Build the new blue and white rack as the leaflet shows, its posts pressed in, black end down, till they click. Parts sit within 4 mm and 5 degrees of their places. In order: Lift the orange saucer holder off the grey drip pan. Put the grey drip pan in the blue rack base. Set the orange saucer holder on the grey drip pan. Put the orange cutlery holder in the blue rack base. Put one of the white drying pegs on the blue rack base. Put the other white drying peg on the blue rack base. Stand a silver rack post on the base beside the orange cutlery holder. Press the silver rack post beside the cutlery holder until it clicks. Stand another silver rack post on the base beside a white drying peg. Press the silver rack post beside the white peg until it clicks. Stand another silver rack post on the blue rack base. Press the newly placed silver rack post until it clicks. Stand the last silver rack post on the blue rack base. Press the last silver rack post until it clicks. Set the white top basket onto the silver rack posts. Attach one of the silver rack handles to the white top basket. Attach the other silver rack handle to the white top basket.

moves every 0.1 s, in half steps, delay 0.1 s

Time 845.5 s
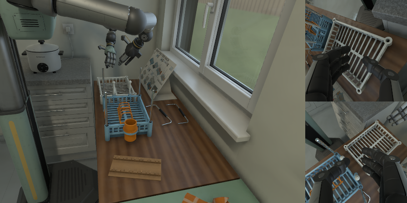C528 R464597543445579527533490594025t500477645i523521646m500520646r477521646e484525449 L428630616501578438447553566026t500523645i523479647m500479647r477479647e378524625

R491560518498468465500 L504538556533522472500
R492560515499470462500e478486566 L506546533530520475500
R490562512499470462500 L507554505521514480500
R491564509497470463500 L507552487515510485500
R492570506498472465500 L503532485
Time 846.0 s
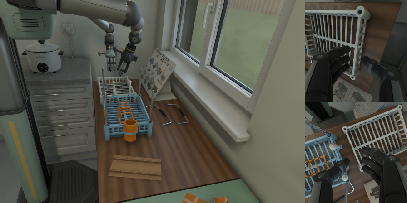C528 R462614548468594512500488599025t500477645i523521646m500520646r477521646e479521467 L430643627511590457472544585026t500523645i523479647m500479647r477479647e374525626

R490576503499472464500
R491584500498474465500
R491590500497476468500
R494584501497484477500
R496570500498492488500 L499498498
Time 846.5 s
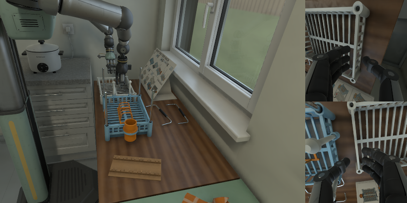C528 R461637549496600504473495596025t500477645i523521646m500520646r477521646e470528480 L430646626512590459474543587026t500523645i523479647m500479647r477479647e373527625

R499538498
R498512496
hold
hold
hold
